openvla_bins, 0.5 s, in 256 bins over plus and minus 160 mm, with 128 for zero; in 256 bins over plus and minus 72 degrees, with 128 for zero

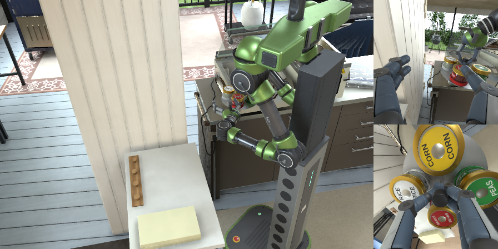R 303 -199 2072, -9 75 66, 95 26 -17, 0, tips 0 -2 143, 12 5 144, -12 3 143. L 201 -117 1882, -21 -61 77, 98 -17 13, 100, tips 0 59 145, 12 -57 147, -12 -58 147. Base. Camera 2336, -5 -77 -63

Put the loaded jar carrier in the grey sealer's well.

128 128 128 128 128 128 0 128 128 128 128 128 128 128 128 128 128 128 128 128 128 128 203 128 128 128 128 128 128 128 128 128 118 113 103
